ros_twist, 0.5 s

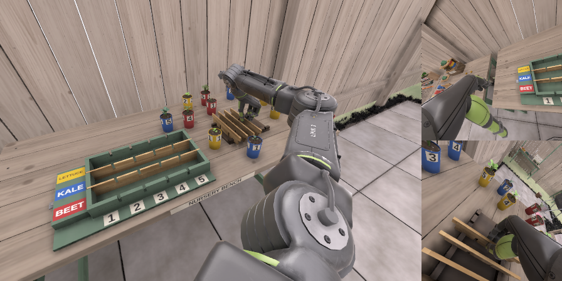R 304 -750 863, 6 8 -100, -49 -87 -10, 1, tips 15 40 124, 21 56 125, 3 55 125, -10 40 66, -22 39 60. L 426 -30 1124, 0 0 -100, -100 0 0, 96, tips 15 12 123, 21 -106 124, 4 -106 125, -13 -107 122, -28 -104 102. Base. Head -59 38. Camera 66 -77 1288, 41 -67 -61, -85 -52 0

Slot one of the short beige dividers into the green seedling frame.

right_twist: {linear: {x: -0.001, y: 0.002, z: 0.111}, angular: {x: 0.00, y: 0.00, z: 0.04}}
right_gripper: {position: 0.000}
right_thumb: {thumb_x: 0.000, thumb_y: 0.000, thumb_z: 0.000}
right_index: {index_x: 0.000, index_y: 0.000, index_z: 0.000}
right_middle: {middle_x: 0.000, middle_y: 0.000, middle_z: 0.000}
right_ring: {ring_x: 0.000, ring_y: 0.000, ring_z: 0.000}
right_little: {little_x: 0.000, little_y: 0.000, little_z: 0.000}
left_twist: {linear: {x: 0.000, y: 0.000, z: 0.000}, angular: {x: 0.00, y: 0.00, z: 0.00}}
left_gripper: {position: 0.096}
left_thumb: {thumb_x: 0.000, thumb_y: 0.000, thumb_z: 0.000}
left_index: {index_x: 0.000, index_y: 0.000, index_z: 0.000}
left_middle: {middle_x: 0.000, middle_y: 0.000, middle_z: 0.000}
left_ring: {ring_x: 0.000, ring_y: 0.000, ring_z: 0.000}
left_little: {little_x: 0.000, little_y: 0.000, little_z: 0.000}
cmd_vel: {linear: {x: 0.000, y: 0.000}, angular: {z: 0.000}}
head: {pan: 0.00, tilt: 0.00}
